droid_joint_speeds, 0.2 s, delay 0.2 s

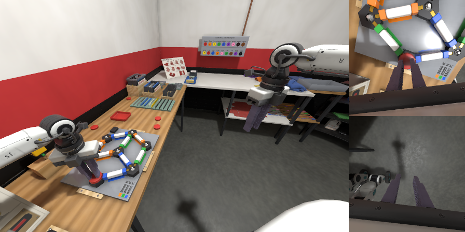R joints 12 112 -7 107 -67 89 17, 343 -480 242, 0 0 -100, -7 -100 0, 35. L joints 81 29 -86 80 -98 88 41, 532 151 70, 0 0 -100, -17 -99 0, 18. Torso joints 397. Base. Head -26 34. Camera 150 -38 544, 74 -36 -56, -43 -90 0

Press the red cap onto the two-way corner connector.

[-0.02, 0.00, 0.01, 0.00, 0.00, 0.00, 0.00, 0.73, -0.05, -0.01, -0.02, -0.03, -0.04, -0.06, -0.01, 0.86, 0.000, 0.000, 0.000, 0.00, 0.00, 0.00]
